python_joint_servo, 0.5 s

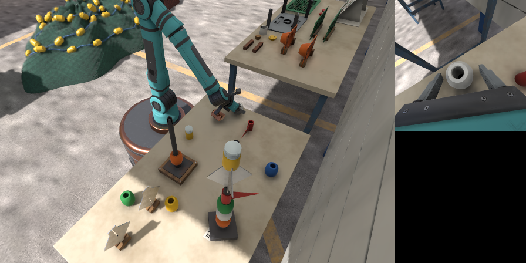R joints 23 -3 143 68 44 59, 546 -49 46, 49 49 -72, 70 -71 0, 86. Camera 529 -1069 981, -15 64 -75, 98 19 -4
arm.servo_j([0.399, -0.051, 2.488, 1.183, 0.768, 1.036])
arm.gripper.move(0.086)

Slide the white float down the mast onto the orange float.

arm.servo_j([0.402, -0.063, 2.482, 1.166, 0.775, 1.061])
arm.gripper.move(0.053)
